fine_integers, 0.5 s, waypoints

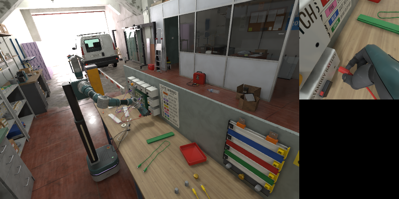R 574 -498 950, 57 21 -80, 7 -97 -21, 3, tips 16 34 124, 16 60 125, 6 45 62, -10 43 56, -22 42 51. Base. Camera 1 -1700 1763, 40 81 -44, 86 -49 -11
57396,-49774,95037,-27823,-28,-8758,318,1564,3438,12395,1571,5964,12515,613,4547,6245,-1043,4274,5587,-2195,4159,5084,0,0,0

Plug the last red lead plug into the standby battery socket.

57923,-49811,94981,-27796,-145,-8719,0,1748,4317,12122,1659,5105,12289,607,4549,6237,-1066,4302,5574,-2122,4081,5151,14,1,2
